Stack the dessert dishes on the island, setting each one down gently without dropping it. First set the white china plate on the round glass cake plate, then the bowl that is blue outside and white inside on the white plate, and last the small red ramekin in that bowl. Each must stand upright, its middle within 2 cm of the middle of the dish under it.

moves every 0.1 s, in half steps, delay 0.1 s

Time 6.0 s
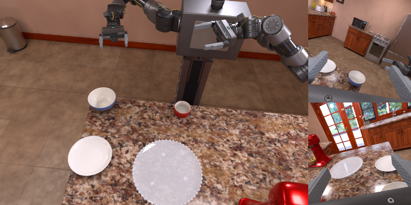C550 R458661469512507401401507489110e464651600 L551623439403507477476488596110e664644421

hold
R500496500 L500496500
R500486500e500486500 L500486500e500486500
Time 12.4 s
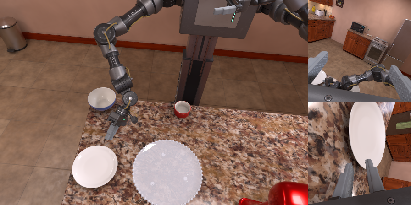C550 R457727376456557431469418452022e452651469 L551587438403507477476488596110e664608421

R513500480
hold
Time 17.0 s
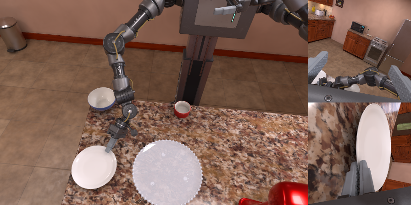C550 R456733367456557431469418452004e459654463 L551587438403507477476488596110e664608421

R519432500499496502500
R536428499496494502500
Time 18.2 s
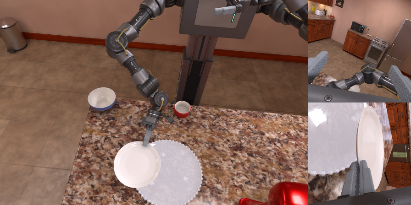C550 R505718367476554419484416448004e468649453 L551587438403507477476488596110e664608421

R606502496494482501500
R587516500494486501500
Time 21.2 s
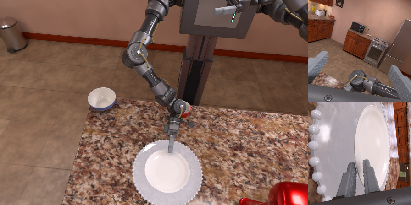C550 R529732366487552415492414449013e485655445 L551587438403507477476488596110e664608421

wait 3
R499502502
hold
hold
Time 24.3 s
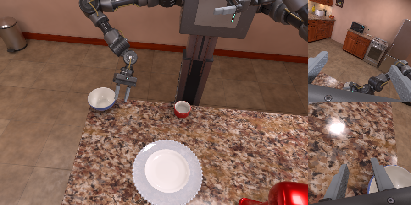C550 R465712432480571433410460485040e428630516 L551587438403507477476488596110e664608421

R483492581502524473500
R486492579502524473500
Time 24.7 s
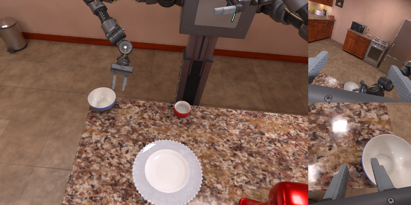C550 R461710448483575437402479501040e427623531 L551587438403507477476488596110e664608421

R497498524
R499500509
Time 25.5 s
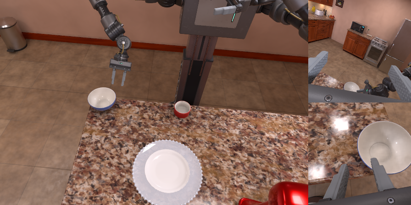C550 R460711451484577438402483505040e427623531 L551587439403507477476488596110e664608421

R489548460
R492548460
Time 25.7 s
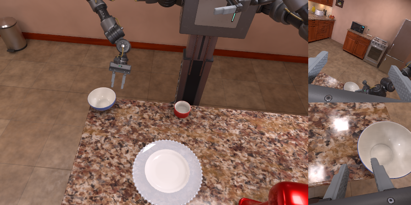C550 R459716448484577438402483505040e427626526 L551587439403507477476488596110e664608421

R493540465
R493534470
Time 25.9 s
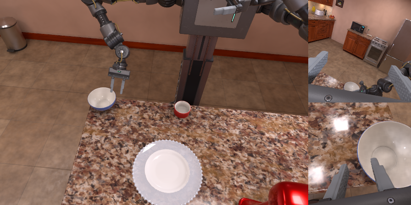C550 R458721443484577438402483505040e428629522 L551587438403507477476488596110e664608421

R493532474
R495528478
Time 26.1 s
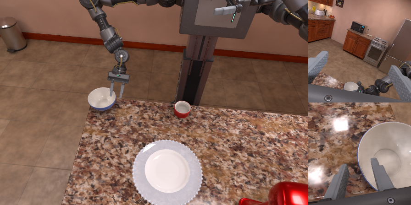C550 R457724440484577438402483505040e428632518 L551587438403507477476488596110e664608421

R496522481e504512474
R497512489e502502482
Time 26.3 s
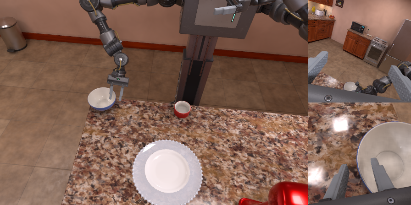C550 R457727438484577438402483505040e428633516 L551587438403507477476488596110e664608421

hold
hold
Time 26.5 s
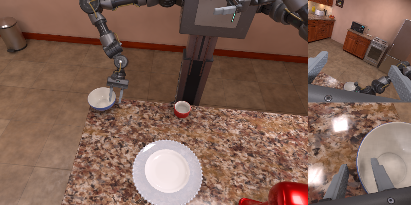C550 R457728437484577438402483505040e429633515 L551587438403507477476488596110e664608421

hold
hold
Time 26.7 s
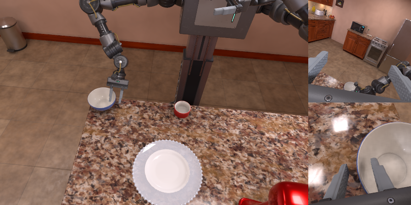C550 R457728437484577438402483505040e429633515 L551587438403507477476488596110e664608421

R500500500500500500460
hold
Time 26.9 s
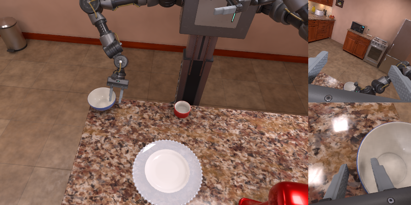C550 R457728437484577438402483505040e429633515 L551587439403507477476488596110e664608421

hold
hold
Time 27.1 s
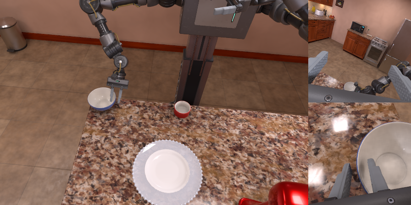C550 R457728437484577438402483505015e429633515 L551587438403507477476488596110e664608421

hold
hold
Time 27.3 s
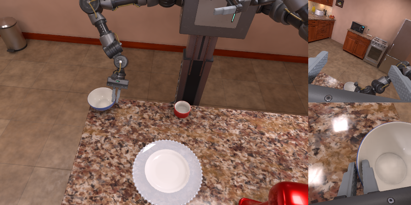C550 R456728437484577438402483505011e429633515 L551587438403507477476488596110e664608421

R502490497
R505474496
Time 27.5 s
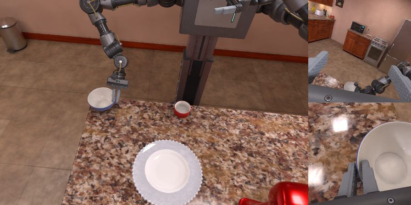C550 R456728438484577438402483505011e428633515 L551587439403507477476488596110e664608421

R508452491500498500500
R515434488499496502500
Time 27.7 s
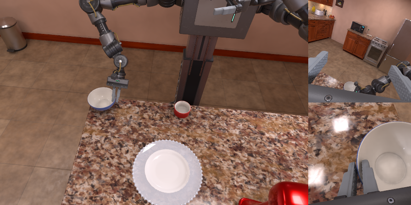C550 R457726437484577438401484505011e428632516 L550587438403507477476488596110e664608421

R526430476499496502500
R540440462499492502500
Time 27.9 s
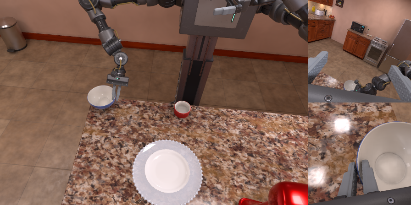C550 R459718435485577438401484503011e428629517 L550587438403507477476488596110e664608421

R556460443499490502500
R570482428501486503500
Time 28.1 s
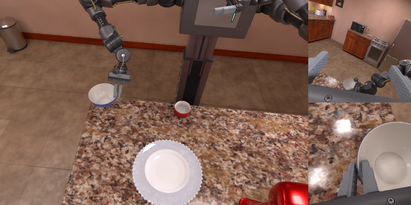C550 R463713431488577437401484501011e428629512 L551587439403507477476488596110e664608421

R577494421501486503500
R581496419499486502500
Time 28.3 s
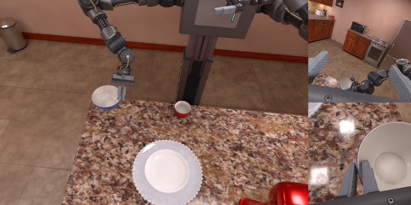C550 R471712423490577437401484496011e431631502 L551587438403507477476488596110e664608421

R581498423499486502500e536512397
R581496423499486502500e542508399
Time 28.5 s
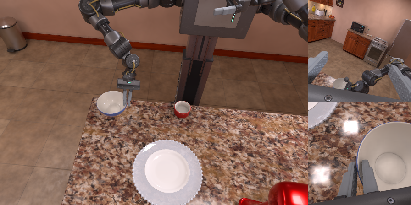C550 R479712415493577436402484491011e434633491 L550587438403507477476488596110e664608421

R578496424499486502500e545506405
R578498424499486502500
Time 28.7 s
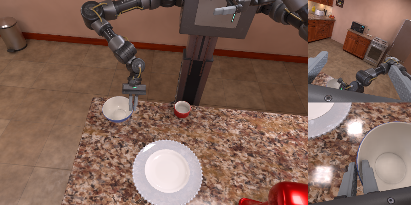C550 R485712409496577436402484487011e437633486 L551587438403507477476488596110e664608421

R579498422499486502500
R579496422499486502500
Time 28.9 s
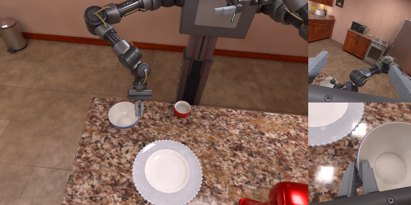C550 R495712399500577436403484481011e444635473 L551587438403507477476488596110e664608421

R578494424499486502500
R577496425499484502500
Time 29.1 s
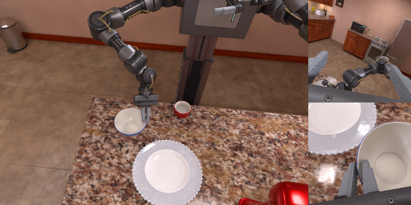C550 R503712391503577436404484476011e451636465 L551587438403507477476488596110e664608421

R577496425499486502500
R576496423499486502500e572502434
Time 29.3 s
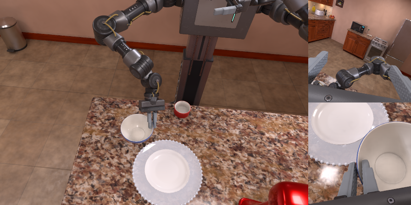C550 R511712383507577436406484471011e457636458 L551587438403507477476488596110e664608421

R576496423499486502500e575496436
R577496421499486502500
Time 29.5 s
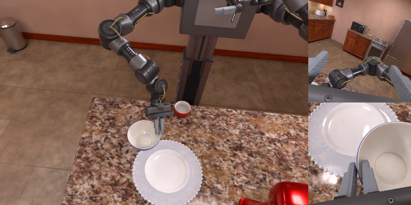C550 R519712375510577437407484466011e465636451 L551587438403507477476488596110e664608421

R576496423499486502500
R576496423499486502500
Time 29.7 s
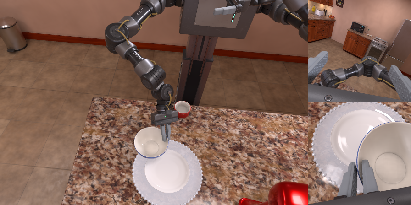C550 R527712366514577438409485461011e473636446 L551587438403507477476488596110e664608421

R566504432496488502500
R554516444496490502500
